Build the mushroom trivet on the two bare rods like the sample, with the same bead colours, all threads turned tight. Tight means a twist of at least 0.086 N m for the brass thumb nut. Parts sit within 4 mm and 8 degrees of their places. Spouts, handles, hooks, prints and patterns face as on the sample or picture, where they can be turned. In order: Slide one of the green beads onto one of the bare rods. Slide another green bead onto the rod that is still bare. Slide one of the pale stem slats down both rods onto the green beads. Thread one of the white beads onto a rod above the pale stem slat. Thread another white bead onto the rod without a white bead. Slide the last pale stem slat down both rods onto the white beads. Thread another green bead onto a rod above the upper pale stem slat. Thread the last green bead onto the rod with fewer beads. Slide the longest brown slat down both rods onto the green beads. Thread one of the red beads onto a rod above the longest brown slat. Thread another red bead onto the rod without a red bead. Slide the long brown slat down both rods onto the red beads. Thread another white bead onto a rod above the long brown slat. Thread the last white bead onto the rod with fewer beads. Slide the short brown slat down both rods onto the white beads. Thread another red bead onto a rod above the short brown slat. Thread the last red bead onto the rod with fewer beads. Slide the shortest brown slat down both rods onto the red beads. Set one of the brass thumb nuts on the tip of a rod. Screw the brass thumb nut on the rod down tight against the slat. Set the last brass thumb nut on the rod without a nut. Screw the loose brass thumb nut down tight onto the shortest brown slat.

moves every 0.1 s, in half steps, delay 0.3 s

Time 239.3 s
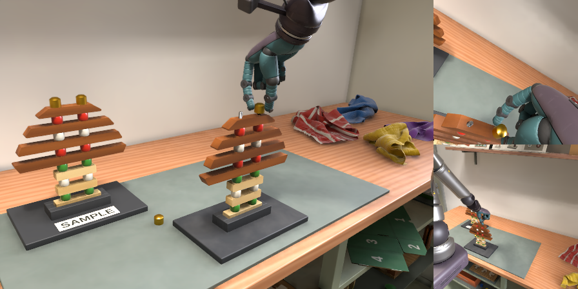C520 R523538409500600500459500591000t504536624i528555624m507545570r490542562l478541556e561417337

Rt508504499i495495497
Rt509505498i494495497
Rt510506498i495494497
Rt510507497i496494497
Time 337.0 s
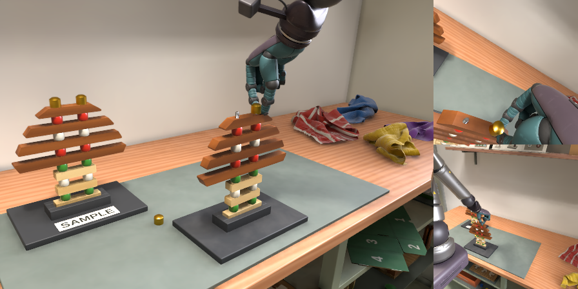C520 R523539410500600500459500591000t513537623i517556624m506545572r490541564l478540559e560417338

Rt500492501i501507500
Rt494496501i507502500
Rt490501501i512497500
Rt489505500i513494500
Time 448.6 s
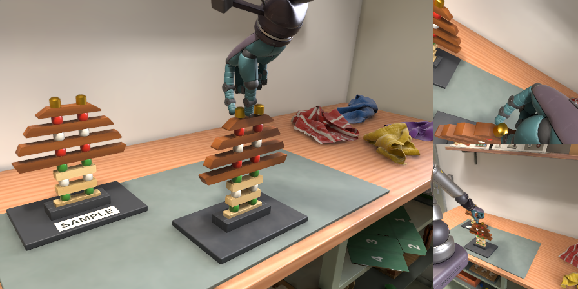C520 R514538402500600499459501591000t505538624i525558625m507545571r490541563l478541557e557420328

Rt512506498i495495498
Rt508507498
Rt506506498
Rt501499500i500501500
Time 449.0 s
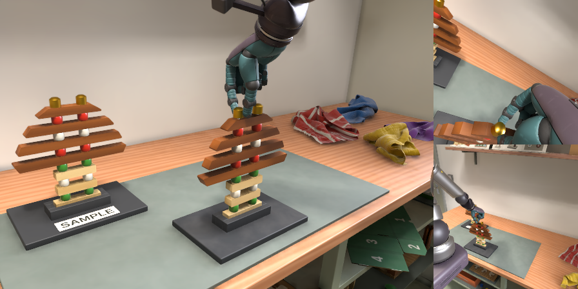C520 R514538402500600499459501591002t511536624i519560625m507545571r490541563l478541557e557420328

Rt500492501i499508501
Rt500489502i499511502
Rt500491501
Ri499504500
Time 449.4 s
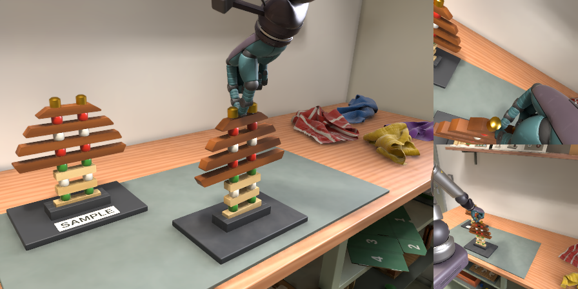C520 R514538402500600499459501591000t517539623i516556623m507545571r490541563l478541557e557420328

Rt499498500
Ri500501500
Rt500501500i500500501
Rt499499500m500500501r500500501
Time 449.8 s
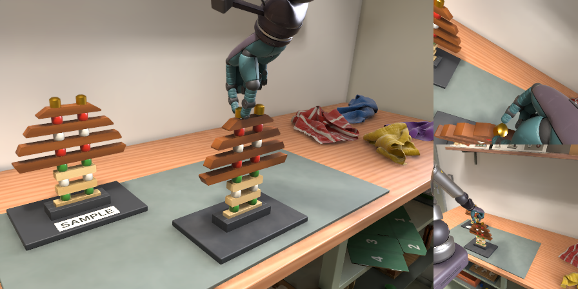C520 R514538402500600499459501591011t517529624i515566625m507545571r490541563l478541557e557420328

Rm499500502r500500502l501498502
hold
Rt499504501i500494500m499499502r500499502
Rm500499502l500500501
Rt500504500i501493500
Rt500506500i501493500
Rt501505499i501496499
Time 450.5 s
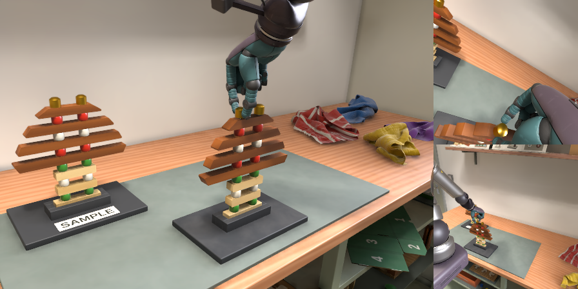C520 R514538402500600499459501591009t515530625i515564626m506544573r490540566l479539559e557420328

Rt501509497i501492497m500500498r500500498l500500498
Rt501513495i502488495m500500497r500500497l501500497
hold
Rm500500497r500500497l501501497
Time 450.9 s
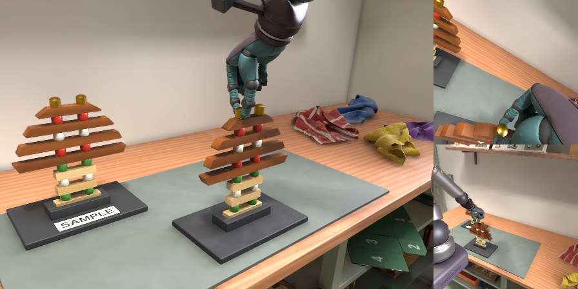C520 R514538402500600499459501591005t515532625i516561626m506544574r490540566l479539560e557420328

Rm500500497r500500497
Rt501512497m500500497l500500498
Rm500500497r500500497l500500498
hold
Rm500500497r500501497l500501498
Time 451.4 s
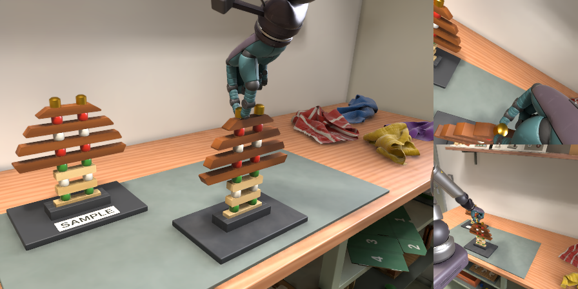C520 R514538402500600499459501591004t515533624i516560626m506544570r490540562l479540556e557420328

hold
Rm500500497r500501498l500501498
hold
Rm500501497r500501499
hold
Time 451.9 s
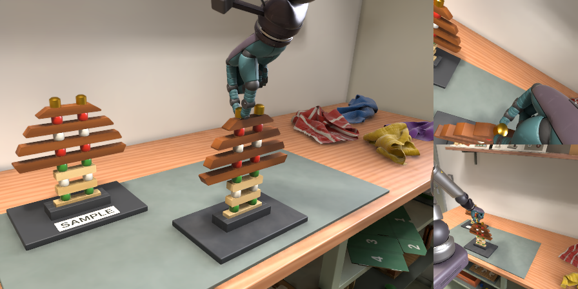C520 R514538402500600499459501591005t515532625i516560626m506544566r490541558l478541553e557420328

hold
Rr499501499l500501499
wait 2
Rt501506498i501494498m500500501r500499502l500499501
Rt500496500i500504500m500500502l501499502
Rt498495500i501504500m500500503r501499503l501499503
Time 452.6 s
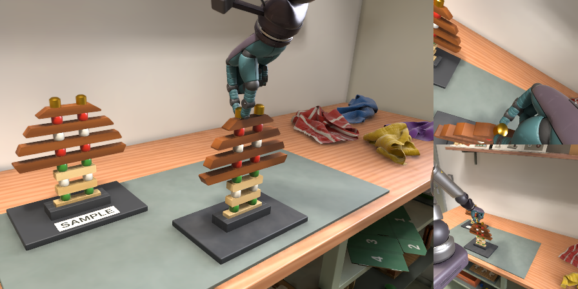C520 R514538402500600499459501591005t515532625i516560626m506545563r490542556l478542551e557420328

Rt494497500i506503500r500500503
Rt490502500i510499500m500500502l500500502
Rt488506500i511495500m500500502r500500502
Rt492507500i507493500
Rt499508500i501492499m500500502l501499501
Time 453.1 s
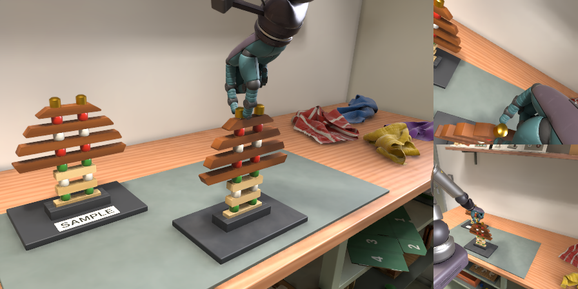C520 R514538402500600499459501591011t511528624i520564626m506545566r490541560l479541554e557420328

Rt507511499i496489497r500500501
Rt511512498i494488496
Rt511507499i495491497l500500501
Rr500500501
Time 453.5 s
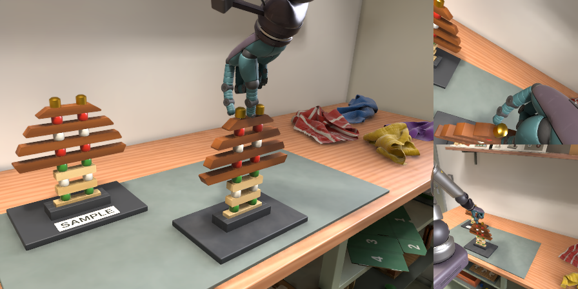C520 R514538402500600499459501591000t503536625i528556625m506545568r490541561l479540555e557420328

Rt510507499i495491497m500500501
Rt511508498i495491496
Rt512508497i494491496
Rt513509497
Rt514510497i496490496
Ri497490496
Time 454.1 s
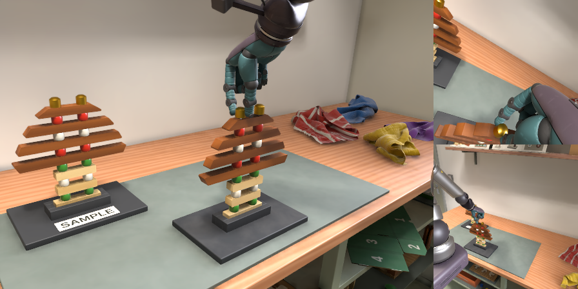C520 R514538402500600499459501591000t505537624i524556626m506545569r490541563l478540556e557420328

Rt514513496
Rt507498500i498504500
Rt500490501i498512502
Rt499488502i498512502
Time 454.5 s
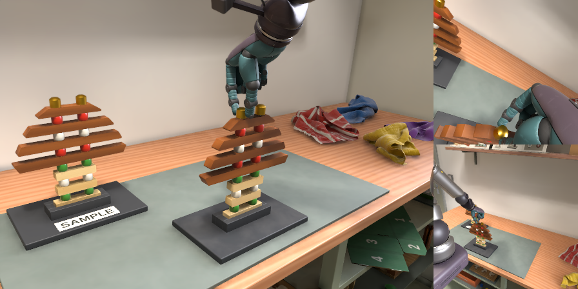C520 R514538402500600499459501591002t509533625i518557625m506545569r490541563l478540556e557420328

Rt496493501i503506501
Rt491499500i509500500
Rt487504500i512496500
Rt488507500i511494500
